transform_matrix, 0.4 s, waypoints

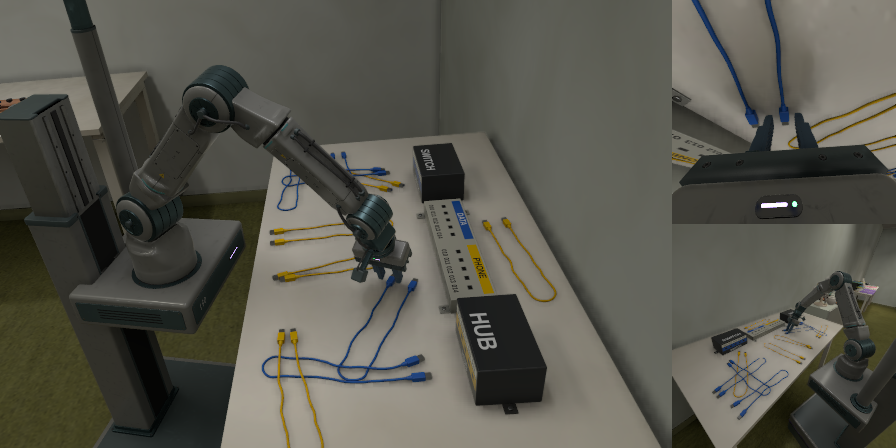R 594 12 28, 9 39 -92, -97 23 0, 30. Base. Camera 752 -987 816, -22 81 -54, 97 21 -8
matrix: -0.214 -0.972 0.094 0.594 -0.892 0.233 0.388 0.012 -0.399 -0.001 -0.917 0.028; gripper: 0.030
base: 0.000 0.000 0.000

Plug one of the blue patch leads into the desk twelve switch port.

matrix: -0.214 -0.972 0.095 0.593 -0.892 0.234 0.388 0.012 -0.399 -0.002 -0.917 0.012
